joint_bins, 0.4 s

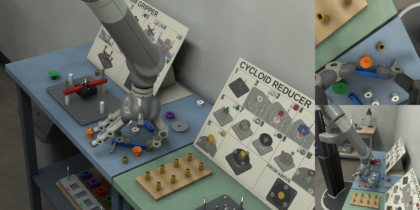R joints 46 59 32 106 -63 41 -154, 529 -171 44, -5 2 -100, -95 29 6, 37, tips 0 -35 160, 30 122 160, 0 26 159, -30 124 157. Torso joints 918. Camera 224 -1316 962, 25 80 -55, 96 -27 5

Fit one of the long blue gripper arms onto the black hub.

127 130 127 127 128 127 130 59 128 129 128 128 127 129 128 128 128 128 128 127 128
